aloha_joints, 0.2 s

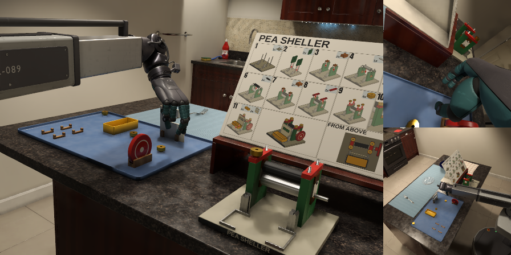R joints -22 91 216 -34 -105 109, 704 154 98, -1 0 -100, -3 -100 0, 40, tips 15 20 122, 24 75 123, 7 75 123, -8 31 78, -19 33 70. Torso joints 702. Base. Camera 89 -548 381, 67 69 -29, 73 -68 7
[-0.389, 1.589, 0.216, -0.600, -1.836, 1.896, 0.43, 0.015, 0.020, 0.122, 0.024, 0.075, 0.123, 0.007, 0.075, 0.123, -0.008, 0.031, 0.078, -0.019, 0.033, 0.070, 0.702, 0.000, 0.000, 0.000]

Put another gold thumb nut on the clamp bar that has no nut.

[-0.443, 1.551, 0.242, -0.574, -1.841, 1.965, 0.43, 0.015, 0.020, 0.122, 0.024, 0.075, 0.123, 0.007, 0.075, 0.123, -0.008, 0.031, 0.078, -0.018, 0.033, 0.070, 0.701, 0.000, 0.000, 0.000]
